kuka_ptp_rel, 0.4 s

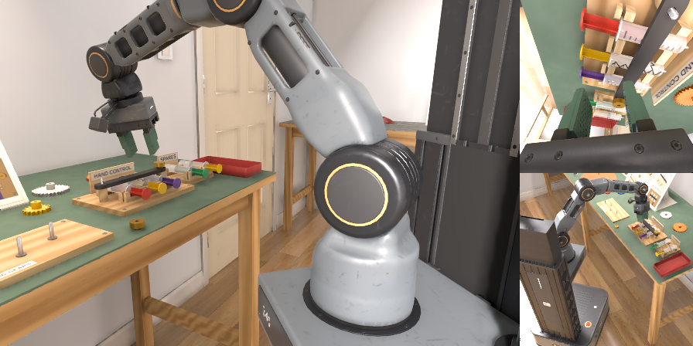R joints 50 31 80 -18 71 67, 350 -430 119, -23 -18 -96, 92 -38 -15, 41. Torso joints 368. Base. Camera 325 390 259, -28 -93 -24, -96 28 1

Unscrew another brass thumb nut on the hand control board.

PTP_REL {A1 5.94, A2 6.31, A3 -9.74, A4 8.29, A5 2.37, A6 32.95}
